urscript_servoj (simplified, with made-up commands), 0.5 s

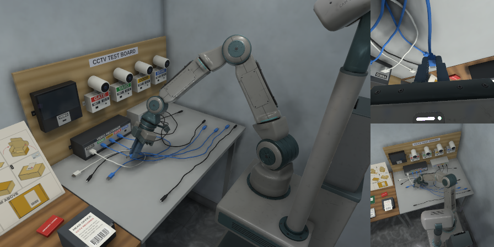R joints 17 32 44 112 3 23 -53, 544 243 95, 19 47 -86, -93 37 -1, 14. Torso joints 422. Base. Camera -84 785 717, 49 -71 -51, -81 -59 3
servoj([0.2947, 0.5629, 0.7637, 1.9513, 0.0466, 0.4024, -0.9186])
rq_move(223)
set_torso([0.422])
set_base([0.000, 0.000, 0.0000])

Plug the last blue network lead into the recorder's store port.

servoj([0.2516, 0.4962, 0.5817, 1.9376, 0.0940, 0.3350, -0.6961])
rq_move(255)
set_base([0.000, 0.000, 0.0004])
